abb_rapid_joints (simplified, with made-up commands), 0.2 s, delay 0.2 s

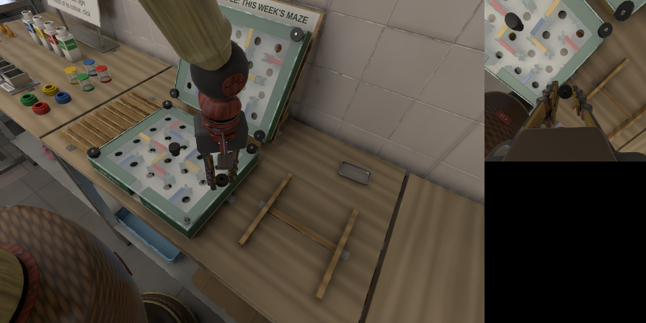R joints 8 -1 46 107 9 26 -69, 461 -41 994, 5 6 -100, 80 -60 1, 29. Torso joints 335. Base. Camera 220 -294 1453, 51 41 -76, 67 -74 5
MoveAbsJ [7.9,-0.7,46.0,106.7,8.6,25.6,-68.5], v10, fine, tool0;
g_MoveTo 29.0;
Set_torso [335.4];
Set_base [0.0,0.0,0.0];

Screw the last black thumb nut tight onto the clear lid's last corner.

MoveAbsJ [8.6,-9.7,48.9,119.4,10.1,19.2,-56.8], v300, fine, tool0;
g_MoveTo 22.9;
Set_base [-0.1,0.0,0.0];
